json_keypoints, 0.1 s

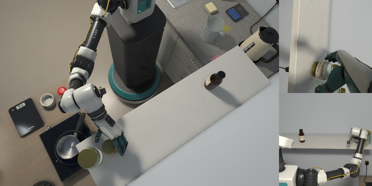R 584 -507 44, 45 -53 -72, 77 64 1, 88, tips 15 -3 124, 21 100 125, 3 101 126, -13 107 122, -28 104 102. Camera 661 -453 817, -23 19 -95, 54 84 4
{"arm": {"points": [530.5, -442.9, 130.9, 542.4, -541.2, 44.1, 625.7, -471.9, 44.7], "thumb": [14.7, -2.7, 124.4], "index": [21.3, 100.3, 125.4], "middle": [3.4, 101.2, 125.9], "ring": [-12.5, 106.7, 121.6], "little": [-28.1, 104.4, 102.2]}}

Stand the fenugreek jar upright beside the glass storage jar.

{"arm": {"points": [526.0, -438.2, 135.8, 537.9, -536.5, 49.0, 621.3, -467.0, 49.5], "thumb": [14.6, -2.4, 124.4], "index": [21.2, 100.1, 125.7]}}
